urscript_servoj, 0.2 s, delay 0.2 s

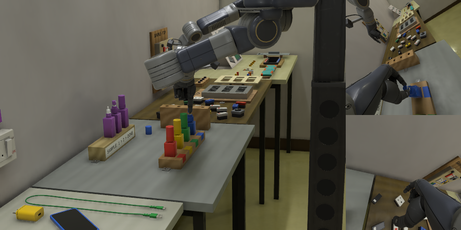R joints 64 99 -111 96 58 -53 78, 539 -371 170, 0 1 -100, 88 -48 0, 47, tips 15 4 124, 15 89 125, 6 43 74, -10 40 66, -22 39 60. L joints 31 72 -100 110 60 -51 16, 369 -40 131, -1 0 -100, -35 94 0, 3, tips 16 -34 125, 16 -58 126, 7 -45 67, -10 -42 59, -21 -40 54. Torso joints 597. Base. Camera -116 1641 576, 30 -92 -26, -95 -30 -4
servoj([1.1083, 1.7276, -1.9383, 1.6685, 1.0151, -0.9280, 1.3551]) # right
rq_move(130) # right
set_thumb([0.015, 0.004, 0.124]) # right
set_index([0.015, 0.089, 0.125]) # right
set_middle([0.006, 0.043, 0.074]) # right
set_ring([-0.010, 0.040, 0.066]) # right
set_little([-0.022, 0.039, 0.060]) # right
servoj([0.5333, 1.2485, -1.7460, 1.9190, 1.0523, -0.8943, 0.2712]) # left
rq_move(247) # left
set_thumb([0.016, -0.034, 0.125]) # left
set_index([0.016, -0.058, 0.126]) # left
set_middle([0.007, -0.045, 0.067]) # left
set_ring([-0.010, -0.042, 0.059]) # left
set_little([-0.021, -0.040, 0.054]) # left
set_torso([0.597])
set_base([0.000, 0.000, 0.0000])

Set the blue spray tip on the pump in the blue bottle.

rq_move(131) # right
set_thumb([0.015, 0.005, 0.124]) # right
set_middle([0.006, 0.043, 0.075]) # right
set_little([-0.021, 0.039, 0.060]) # right
servoj([0.5313, 1.2426, -1.7499, 1.9130, 1.0454, -0.8908, 0.2704]) # left
rq_move(255) # left
set_thumb([0.016, -0.038, 0.123]) # left
set_index([0.017, -0.053, 0.124]) # left
set_ring([-0.010, -0.041, 0.059]) # left
set_little([-0.021, -0.041, 0.055]) # left
set_base([0.000, 0.000, -0.0001])
